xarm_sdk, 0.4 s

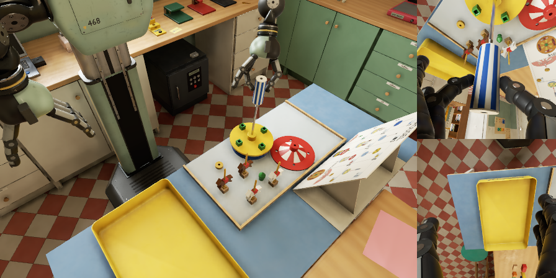R 425 -297 397, 0 0 -100, 0 100 0, 126, tips 0 -75 145, 23 74 147, 0 74 147, -23 74 147. L 489 280 294, 36 -41 -84, 71 71 -5, 30, tips 0 25 145, 23 -80 144, 0 -22 147, -23 -80 144. Base. Camera 913 -256 811, -52 40 -76, 62 78 -2
right.set_servo_cartesian([425.0, -296.9, 396.9, -179.9, -0.1, 180.0])
right.set_gripper_position(850)
right.move_thumb(0.0, -75.3, 145.1)
right.move_index(23.0, 73.7, 146.7)
right.move_middle(0.0, 73.7, 146.7)
right.move_ring(-23.0, 73.7, 146.7)
left.set_servo_cartesian([488.8, 280.4, 293.7, -176.8, 33.0, 136.8])
left.set_gripper_position(199)
left.move_thumb(0.0, 25.1, 144.7)
left.move_index(23.0, -79.5, 144.0)
left.move_middle(0.0, -22.2, 146.6)
left.move_ring(-23.0, -80.0, 143.9)
base.move(0.0, 0.0, 0.0)

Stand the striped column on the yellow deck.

right.set_servo_cartesian([425.2, -296.7, 396.8, -179.9, -0.1, 180.0])
right.move_index(23.0, 73.6, 146.8)
right.move_middle(0.0, 73.6, 146.8)
right.move_ring(-23.0, 73.6, 146.7)
left.set_servo_cartesian([487.9, 280.7, 239.0, -176.7, 32.9, 136.8])
left.set_gripper_position(100)
left.move_thumb(0.0, 18.7, 143.0)
left.move_index(23.0, -79.6, 144.0)
left.move_middle(0.0, -13.0, 144.2)
left.move_ring(-23.0, -80.1, 143.9)
base.move(0.2, 0.2, 0.0)
